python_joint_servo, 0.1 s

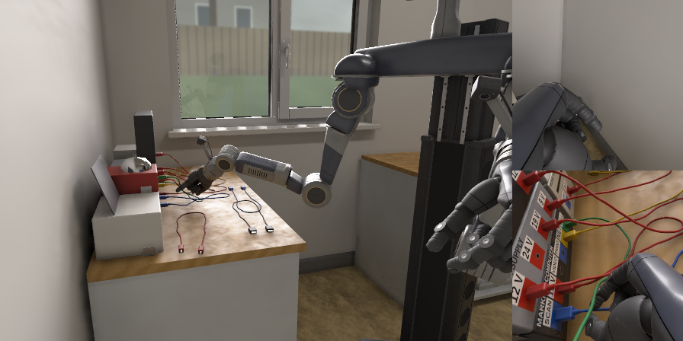R joints 65 23 -18 83 -18 -56 111, 405 -687 821, 74 -39 -55, -59 -77 -24, 0, tips 16 38 121, 17 57 122, 7 43 71, -10 41 64, -21 39 58. L joints -1 27 20 122 4 -91 47, 526 265 996, 56 -47 -68, -65 -76 -1, 18, tips 15 -24 124, 15 -71 125, 6 -43 74, -10 -40 66, -21 -39 60. Torso joints 521. Base. Camera 915 418 1175, -59 -77 -23, -79 61 0
right.servo_j([1.138, 0.399, -0.309, 1.443, -0.320, -0.976, 1.942])
right.gripper.move(0.000)
right.move_thumb(0.016, 0.038, 0.121)
right.move_index(0.017, 0.057, 0.122)
right.move_middle(0.007, 0.043, 0.071)
right.move_ring(-0.010, 0.041, 0.064)
right.move_little(-0.021, 0.039, 0.058)
left.servo_j([-0.015, 0.474, 0.347, 2.122, 0.077, -1.596, 0.817])
left.gripper.move(0.018)
left.move_thumb(0.015, -0.024, 0.124)
left.move_index(0.015, -0.071, 0.125)
left.move_middle(0.006, -0.043, 0.074)
left.move_ring(-0.010, -0.040, 0.066)
left.move_little(-0.021, -0.039, 0.060)
torso.move(0.521)
base.move(0.000, 0.000, 0.000)

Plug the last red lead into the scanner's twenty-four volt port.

right.servo_j([1.182, 0.224, -0.291, 1.696, -0.306, -1.037, 1.843])
right.gripper.move(0.015)
right.move_thumb(0.015, 0.023, 0.124)
right.move_index(0.015, 0.069, 0.126)
right.move_middle(0.007, 0.043, 0.073)
right.move_ring(-0.010, 0.041, 0.066)
right.move_little(-0.021, 0.039, 0.059)
left.servo_j([-0.015, 0.474, 0.347, 2.120, 0.078, -1.595, 0.817])
left.gripper.move(0.019)
left.move_middle(0.006, -0.044, 0.074)
left.move_ring(-0.010, -0.040, 0.065)
